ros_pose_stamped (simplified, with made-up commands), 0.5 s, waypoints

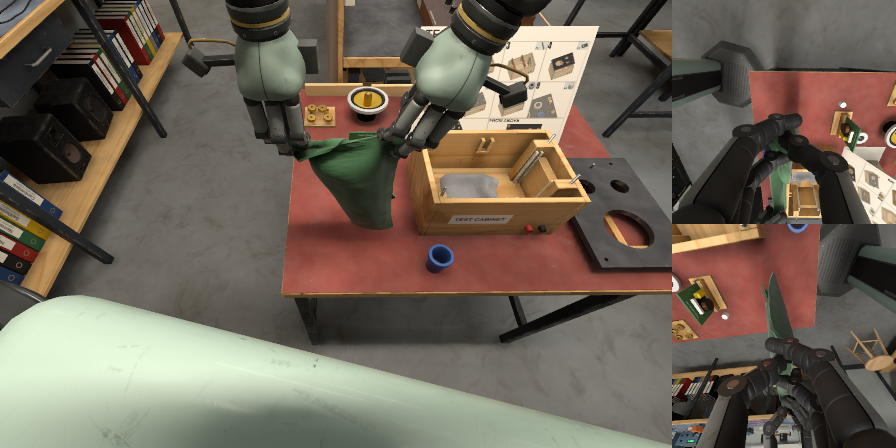R 453 4 1116, -6 34 -94, -98 -18 0, 0, tips 0 -4 143, 23 -11 141, 0 12 149, -23 -9 142. L 427 159 1109, 1 -4 -100, 99 17 0, 0, tips 0 2 143, 23 10 141, 0 -12 149, -23 6 141. Base. Camera 122 16 1403, 52 12 -85, 23 -97 0
right_pose: {position: {x: 0.4530, y: 0.0040, z: 1.1156}, orientation: {x: -0.755, y: 0.632, z: 0.134, w: 0.115}}
right_gripper: {position: 0.0000}
right_thumb: {thumb_x: 0.0000, thumb_y: -0.0041, thumb_z: 0.1434}
right_index: {index_x: 0.0230, index_y: -0.0105, index_z: 0.1413}
right_middle: {middle_x: 0.0000, middle_y: 0.0121, middle_z: 0.1492}
right_ring: {ring_x: -0.0230, ring_y: -0.0086, ring_z: 0.1420}
left_pose: {position: {x: 0.4269, y: 0.1585, z: 1.1094}, orientation: {x: 0.643, y: 0.765, z: -0.013, w: 0.016}}
left_gripper: {position: 0.0000}
left_thumb: {thumb_x: 0.0000, thumb_y: 0.0019, thumb_z: 0.1426}
left_index: {index_x: 0.0230, index_y: 0.0098, index_z: 0.1412}
left_middle: {middle_x: 0.0000, middle_y: -0.0123, middle_z: 0.1491}
left_ring: {ring_x: -0.0230, ring_y: 0.0061, ring_z: 0.1412}
base: {forward: 0.0000, left: 0.0000, turn_left: 0.000}

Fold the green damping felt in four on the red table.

right_pose: {position: {x: 0.4559, y: 0.0065, z: 1.1238}, orientation: {x: -0.755, y: 0.632, z: 0.134, w: 0.115}}
right_thumb: {thumb_x: 0.0000, thumb_y: 0.0124, thumb_z: 0.1336}
right_index: {index_x: 0.0230, index_y: -0.0112, index_z: 0.1404}
right_middle: {middle_x: 0.0000, middle_y: -0.0081, middle_z: 0.1409}
right_ring: {ring_x: -0.0230, ring_y: -0.0106, ring_z: 0.1404}
left_pose: {position: {x: 0.4296, y: 0.1578, z: 1.1147}, orientation: {x: 0.643, y: 0.765, z: -0.013, w: 0.016}}
left_thumb: {thumb_x: 0.0000, thumb_y: -0.0130, thumb_z: 0.1333}
left_index: {index_x: 0.0230, index_y: 0.0100, index_z: 0.1409}
left_middle: {middle_x: 0.0000, middle_y: 0.0064, middle_z: 0.1417}
left_ring: {ring_x: -0.0230, ring_y: 0.0050, ring_z: 0.1416}
base: {forward: 0.0000, left: 0.0000, turn_left: -0.001}
